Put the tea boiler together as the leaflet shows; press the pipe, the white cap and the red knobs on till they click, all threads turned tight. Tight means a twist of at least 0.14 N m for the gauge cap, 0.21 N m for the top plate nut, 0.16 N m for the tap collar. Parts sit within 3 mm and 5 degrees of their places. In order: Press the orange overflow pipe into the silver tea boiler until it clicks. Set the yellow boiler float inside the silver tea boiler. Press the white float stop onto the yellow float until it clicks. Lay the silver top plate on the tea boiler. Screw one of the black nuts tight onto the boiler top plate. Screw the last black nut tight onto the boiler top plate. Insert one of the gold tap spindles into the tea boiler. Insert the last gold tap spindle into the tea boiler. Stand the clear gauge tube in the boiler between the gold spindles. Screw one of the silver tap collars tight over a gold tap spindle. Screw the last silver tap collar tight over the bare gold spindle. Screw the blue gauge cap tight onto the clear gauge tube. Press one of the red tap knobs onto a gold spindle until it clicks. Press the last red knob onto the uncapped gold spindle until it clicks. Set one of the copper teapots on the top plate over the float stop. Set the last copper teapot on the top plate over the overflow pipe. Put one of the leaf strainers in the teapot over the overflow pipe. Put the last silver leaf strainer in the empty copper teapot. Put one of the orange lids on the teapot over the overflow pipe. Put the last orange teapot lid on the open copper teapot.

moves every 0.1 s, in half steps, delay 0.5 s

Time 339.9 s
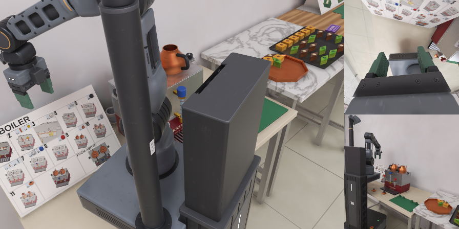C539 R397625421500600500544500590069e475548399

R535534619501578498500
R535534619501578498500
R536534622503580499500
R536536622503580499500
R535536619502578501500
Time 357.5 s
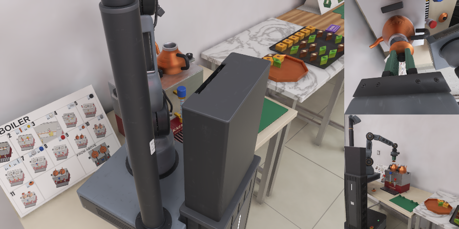C539 R462620483500600500566500425018e476548402

hold
R501502503
R502502505
R502502505
R501504503
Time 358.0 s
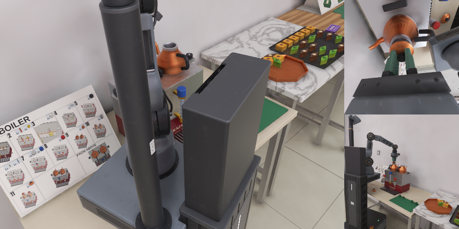C539 R461623484500600500567500425018e476548403

R500508500
R500510500
R500510500
R500510500
R500508500
R500506500
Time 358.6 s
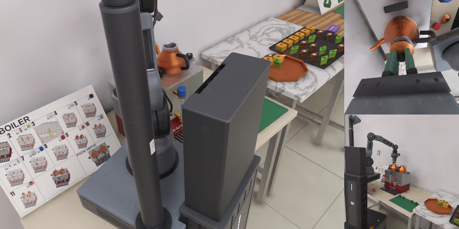C539 R461624485500600500567500425018e475549405

hold
hold
R500502500500500500512
hold
hold
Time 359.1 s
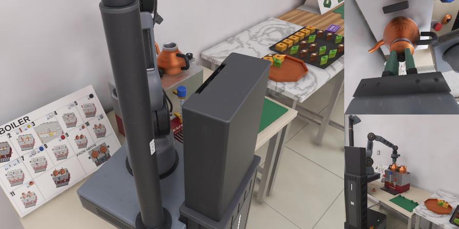C539 R461627485500600500567500425018e475549405

hold
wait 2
R500498500
R500486500
R500470500
R500448500
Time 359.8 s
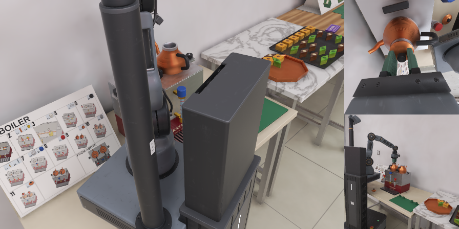C539 R461627485500600500566500425030e475549406

R500434500500496500500
R500450500498478499500
R500478500498462499500
R500504500499470502500
R500518500
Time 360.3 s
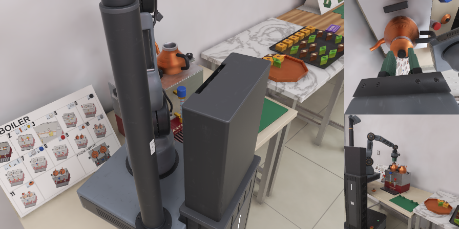C539 R461623484500600500567500425030e475549404

R500516500500498500500
R500510500
R500504500
hold
hold
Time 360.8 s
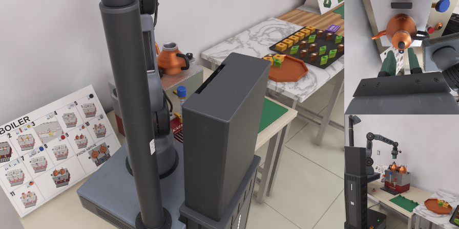C539 R461615484500600500580500441030e476548402

B499500502
B495500508
B490500518
B484500527
B479499536
B474499544
